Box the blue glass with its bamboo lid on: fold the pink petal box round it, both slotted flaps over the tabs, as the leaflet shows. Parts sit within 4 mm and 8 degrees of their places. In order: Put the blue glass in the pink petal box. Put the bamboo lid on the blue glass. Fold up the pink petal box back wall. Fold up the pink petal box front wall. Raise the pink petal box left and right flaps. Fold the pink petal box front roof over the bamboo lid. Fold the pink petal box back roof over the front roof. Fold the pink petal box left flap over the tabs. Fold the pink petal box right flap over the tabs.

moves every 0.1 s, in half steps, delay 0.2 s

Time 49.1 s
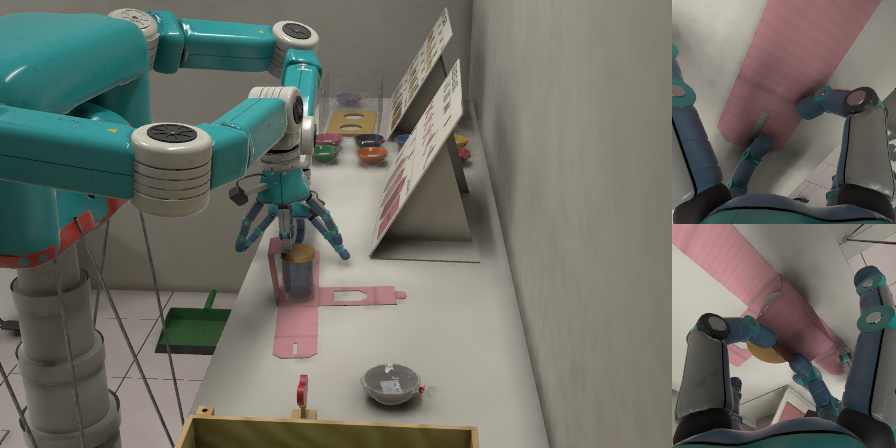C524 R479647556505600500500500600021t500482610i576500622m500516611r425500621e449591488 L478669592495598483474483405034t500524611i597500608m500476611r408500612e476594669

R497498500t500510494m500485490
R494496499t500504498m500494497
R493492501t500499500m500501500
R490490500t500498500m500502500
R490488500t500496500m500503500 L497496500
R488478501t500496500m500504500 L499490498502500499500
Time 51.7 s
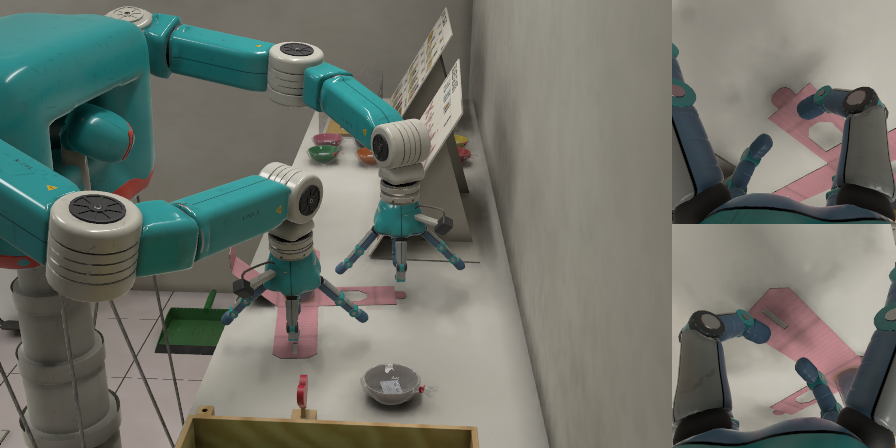C524 R482661517500599514500486599034t500476611i596500609m500524611r404500608e434601456 L523661557500600500500500400034t500524611i597500608m500476611r408500612e480592614

R498494501
hold
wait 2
R506514508503500498500 L500516500
R511528514506498498500 L502534499
R508532514506498501500 L502538499503500500500
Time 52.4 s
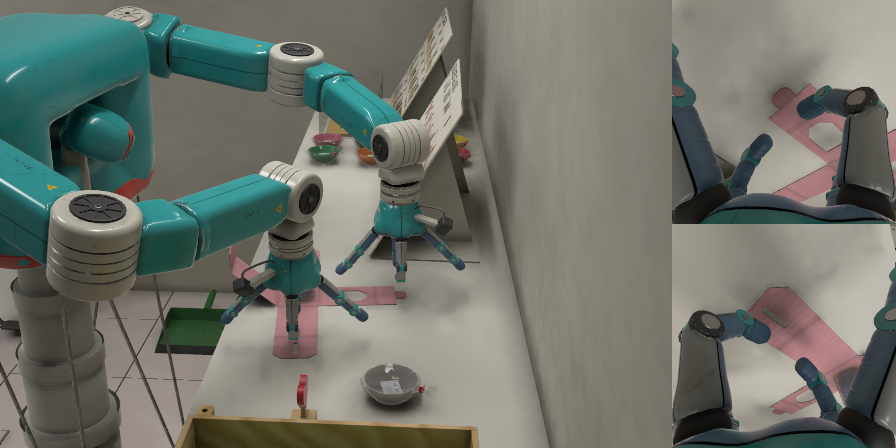C524 R482661517500599514500486599034t500476611i596500609m500524611r404500608e434601456 L523661557500600500500500400034t500524611i597500608m500476611r408500612e480592614

R506526511504500499500 L503528500
R502518506 L498520501
R500514503 L498516501
hold
hold
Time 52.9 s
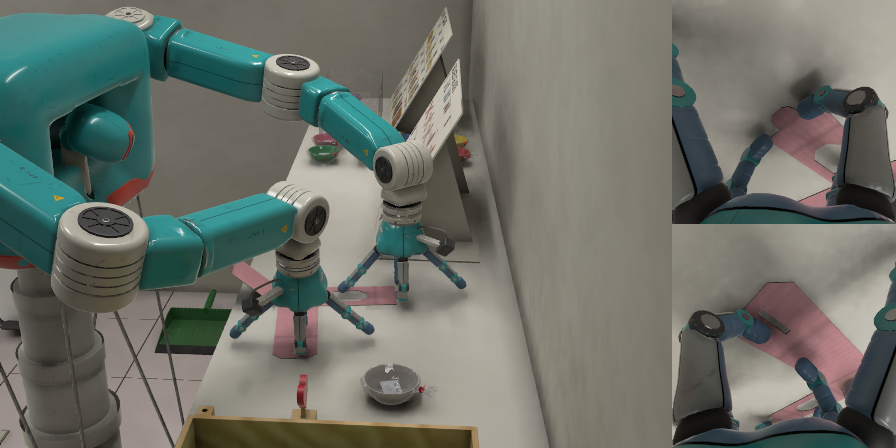C524 R485669520501598518499482598034t500476611i596500609m500524611r404500608e434606459 L523669557500600501500501400034t500524611i597500608m500476611r408500612e478597610

Rt500499501
hold
Rt500499502
L498500501
hold
Rt500498502
Lr496500496
Lr495500495
hold
Rt500498502 Lt500496500m500504500
Lt500495500r497500497
R498500501 Lm500505500
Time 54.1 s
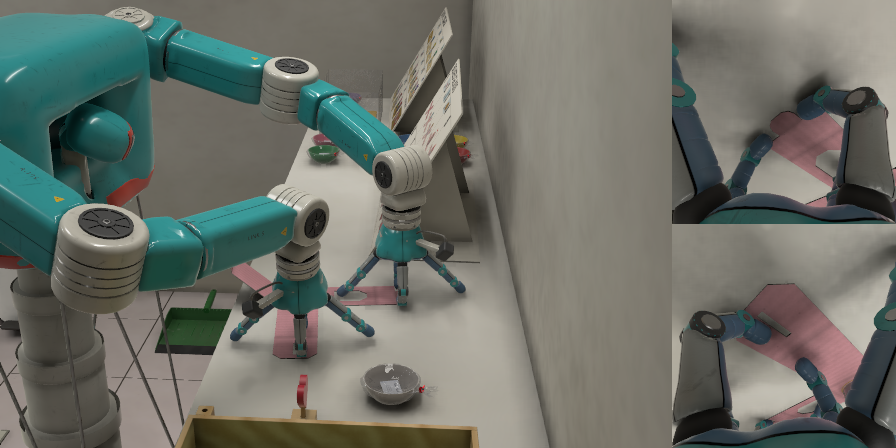C524 R485669520501598517499483598033t500477611i596500609m500524611r404500608e434606459 L523671557500600501500501400034t500523611i597500608m500476611r407500611e478598609

Lt500497500m500505500
Rt500498502 Lt500497500m500505500
Lt500497500m500505500
Rt500497502 Lt500502500m500505500
L500498500t500500499m500502499
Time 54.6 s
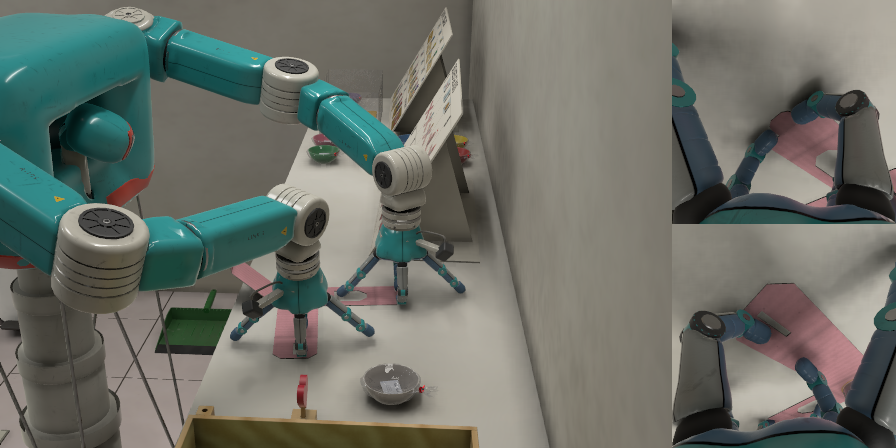C524 R485669520501598517499483598034t500477611i596500609m500524611r404500608e434606459 L523671557500600501500501400021t500517611i597500608m500483611r407500611e478598609

L499486498500500503500t500498498i496500503m500504497r499500499
L496472498499500506500t500496498i495500504r501500501
Rt500498502 L492456499499500508500i495500504r502500502
L489448499499500511500t500497499i495500504r502500501
L484444500500500513500i495500504r502500501
L480446500501500512500i494500504r502500501
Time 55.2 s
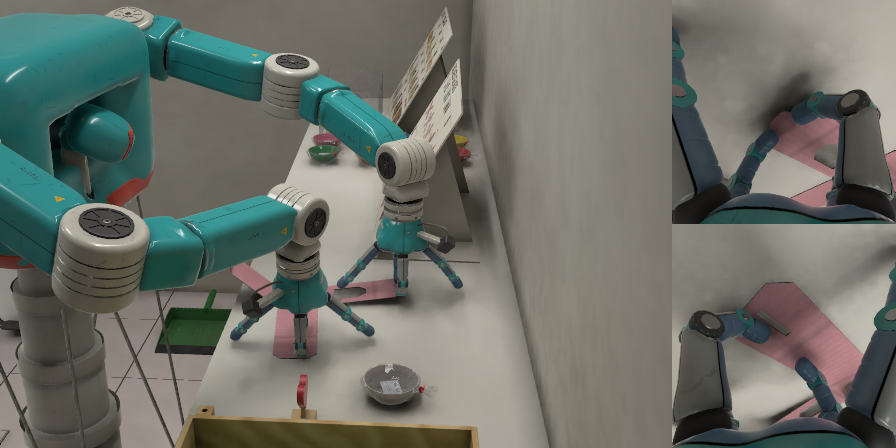C524 R485669520501598517499483598034t500476611i596500609m500524611r404500608e434606459 L523666557496600501501501400021t500518611i592500612m500483611r409500613e478596610

L474446500501500512500i494500504r504500503
L470450501501500512500m500505497r506500504
L467454500500500510500
L463458501i498500501r502500501
L460460501500500503500r501500501
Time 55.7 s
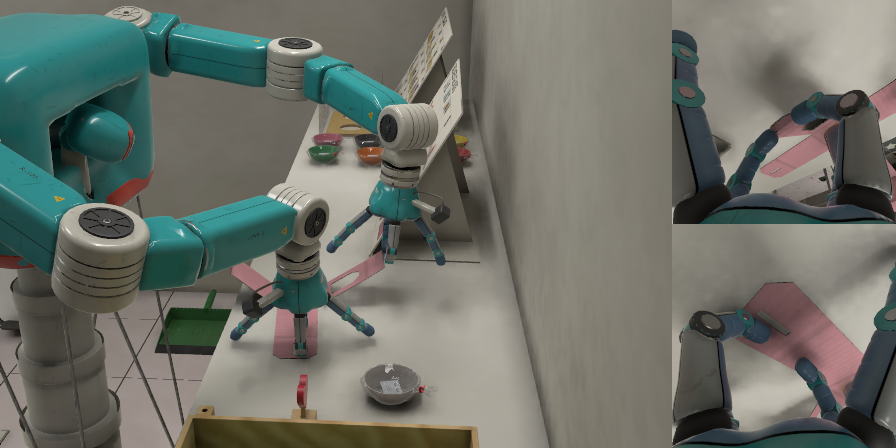C524 R485669520501598517499483598034t500476611i596500609m500524611r404500608e434606459 L517652557485599501501501400021t500517611i585500617m500483611r414500616e480589612

L456464502
L453468502
L450472501m500505498r499500499
L452478500
L457484501
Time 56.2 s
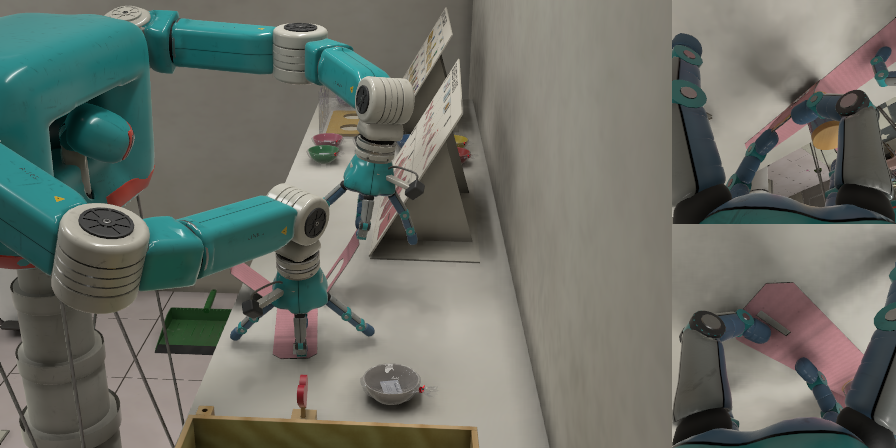C524 R485669520501598517499483598034t500476611i596500609m500524611r404500608e434606459 L506642557483598500501501400021t500517611i583500618m500483611r416500618e483584620

L473490501r501500500
hold
Rt500498501
hold
hold
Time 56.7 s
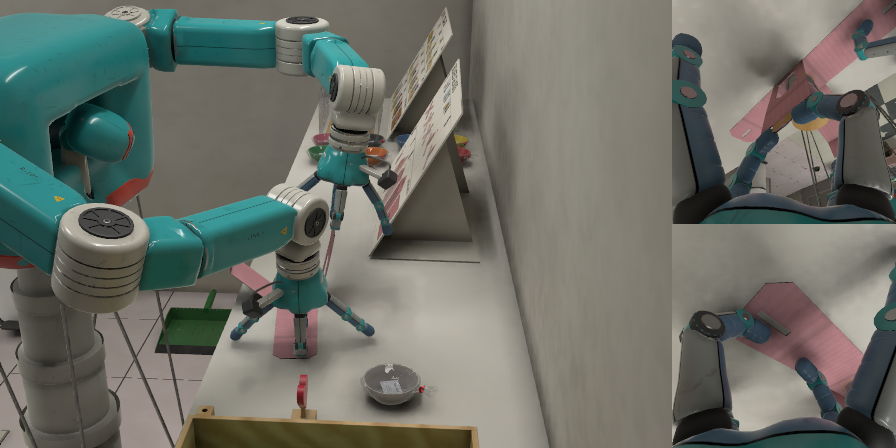C524 R485669520501598517499483598034t500476611i596500609m500524611r404500608e434606459 L497639557483598500501501400020t500518611i583500618m500484611r417500618e484582624

Lt500496497i501500500m500506496
L498498501500500497500t500491495m500513492
L496498501500500487500t500487491i499500501m500519486r501500501
L490498500499500476500t500486490i497500501m500520485r504500502
Rt500498502 L488498501499498470500i497500501m500521484r505500503
L488498501501498469500i497500502r505500503
